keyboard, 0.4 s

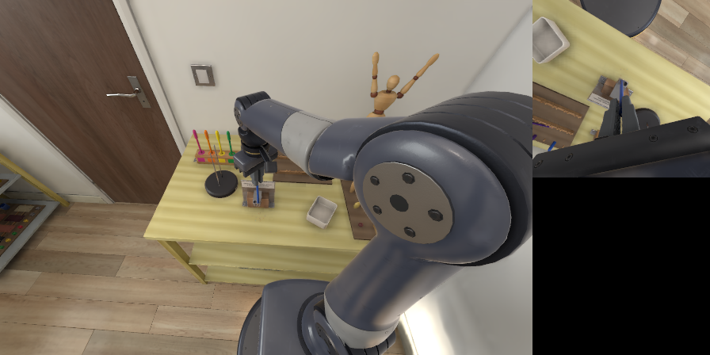R -26 451 371, -1 100 1, -75 0 -66, 6. Base. Head 4 50. Camera 662, 0 76 64, 100 0 0

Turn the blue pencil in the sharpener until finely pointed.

> z15
